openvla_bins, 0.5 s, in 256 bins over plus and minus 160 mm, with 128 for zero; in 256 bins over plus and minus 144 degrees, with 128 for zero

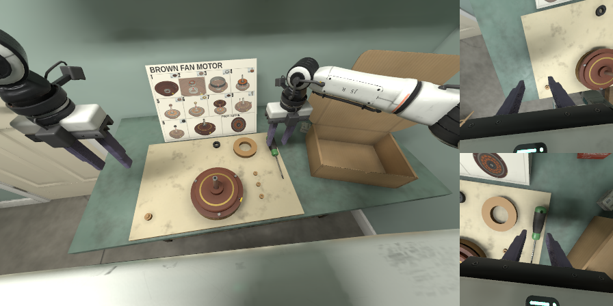R 180 -45 592, -1 59 81, 99 -10 8, 50. L -306 27 402, 0 59 81, 100 -7 5, 60. Base. Camera 532, 0 -59 -81

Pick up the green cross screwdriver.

130 145 151 128 129 128 99 128 128 128 128 128 128 120 128 128 128
